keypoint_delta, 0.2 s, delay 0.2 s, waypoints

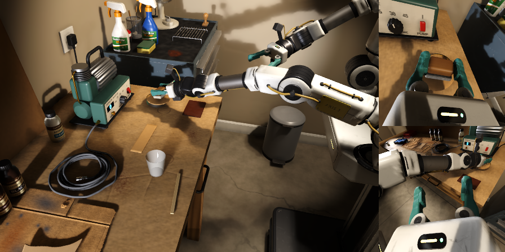R 246 395 917, -82 29 -49, -53 -10 84, 72. L -103 538 980, -82 34 46, 49 0 87, 45. Camera 1500, 1 59 81, 100 -2 0

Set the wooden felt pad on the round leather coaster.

R500500501500500500500500500 L496513502496501492505500508
